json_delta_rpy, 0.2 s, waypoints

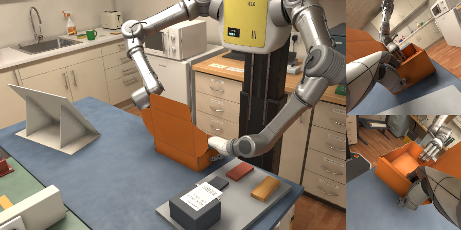R 544 -127 859, 1 -6 -100, -14 99 -6, 31, tips 15 29 134, 25 76 134, 6 77 134, -11 72 131. L 532 117 877, 1 -44 -90, -2 90 -44, 5, tips 17 -42 132, 25 -62 135, 6 -64 135, -11 -66 130. Base. Camera 1350 741 1592, -63 -63 -45, -68 73 -6

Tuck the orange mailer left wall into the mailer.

{"right": {"position": {"x": -0.8, "y": 1.1, "z": -3.0}, "rotation": {"roll": -0.2, "pitch": 0.1, "yaw": 0.0}, "grip": 0.38, "thumb": {"thumb_x": 0.2, "thumb_y": 0.0, "thumb_z": 0.0}, "index": {"index_x": 1.5, "index_y": 11.8, "index_z": 1.8}, "middle": {"middle_x": 1.0, "middle_y": 2.5, "middle_z": 2.1}, "ring": {"ring_x": 0.0, "ring_y": 0.1, "ring_z": 0.0}}, "left": {"position": {"x": -0.3, "y": -0.6, "z": -2.4}, "rotation": {"roll": -0.5, "pitch": 0.0, "yaw": 0.2}, "grip": 0.00, "thumb": {"thumb_x": -6.0, "thumb_y": -24.0, "thumb_z": -11.0}, "index": {"index_x": -2.0, "index_y": 14.7, "index_z": -5.4}, "middle": {"middle_x": -0.2, "middle_y": 5.4, "middle_z": -2.3}, "ring": {"ring_x": 0.0, "ring_y": 7.0, "ring_z": -2.9}}, "base": {"forward": 0.0, "left": 0.1, "turn_left": 0.0}}
